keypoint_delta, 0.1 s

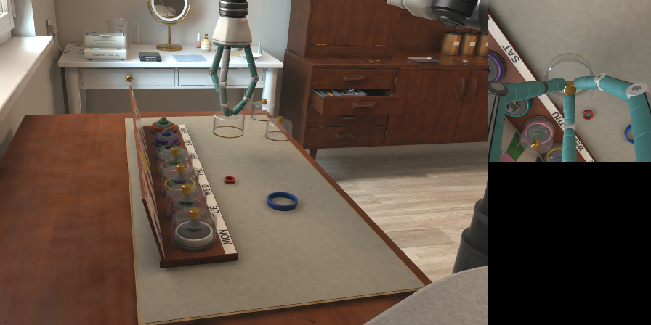R -15 310 1009, 1 100 0, 70 0 -72, 10, tips 0 -11 198, 10 6 199, -10 6 199. Base. Camera 438, 2 40 92, 100 -6 0

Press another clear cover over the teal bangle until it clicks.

R433493479505499493491499508t500511496i483491493m516491493 B500500500
